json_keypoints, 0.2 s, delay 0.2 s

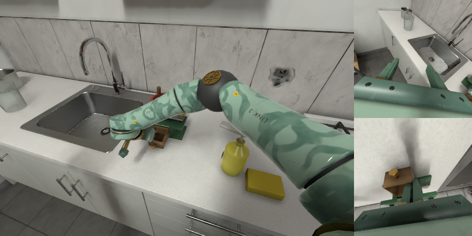R 614 -155 929, 44 -45 -78, 71 70 0, 3. L 545 287 1170, 86 7 -50, 9 -100 1, 72. Base. Head -28 38. Camera 138 -40 1399, 70 -36 -62, -46 -89 0
{"right": {"points": [561.3, -101.9, 1022.9, 605.6, -163.5, 929.2, 622.0, -147.4, 929.2]}, "left": {"points": [441.6, 278.0, 1229.9, 549.3, 241.0, 1170.5, 541.2, 332.3, 1169.7]}, "base": [0.0, 0.0, 0.000], "head": [-0.482, 0.665]}

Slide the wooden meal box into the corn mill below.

{"right": {"points": [571.6, -111.1, 1030.9, 613.0, -168.3, 933.4, 627.3, -154.3, 933.3]}, "left": {"points": [441.4, 277.9, 1230.0, 549.2, 240.9, 1170.6, 541.1, 332.2, 1169.9]}, "base": [0.1, 0.0, 0.000]}
